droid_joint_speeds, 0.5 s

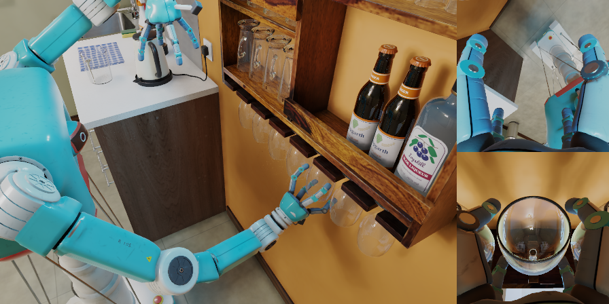R joints 37 30 -37 50 -117 -51 118, 683 -352 991, 85 1 52, -37 71 60, 103, tips 0 -57 123, 57 0 123, 0 60 123, -59 0 123. L joints 122 21 -62 55 112 -115 159, 418 -15 1307, 0 0 -100, 0 -100 0, 126, tips 0 73 123, 73 0 123, 0 -73 123, -73 0 123. Torso joints 478. Camera 209 -775 1612, 33 69 -64, 89 -46 -4

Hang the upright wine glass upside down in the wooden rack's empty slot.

[-0.08, 0.02, 0.01, 0.10, 0.01, -0.02, -0.04, 0.10, 0.000, -0.013, 0.000, 0.014, 0.000, 0.000, 0.000, 0.011, 0.000, -0.015, 0.000, 0.000, 0.00, 0.00, 0.00, 0.00, 0.00, 0.00, 0.00, 0.00, 0.000, 0.000, 0.000, 0.000, 0.000, 0.000, 0.000, 0.000, 0.000, 0.000, 0.000, 0.000, 0.000]
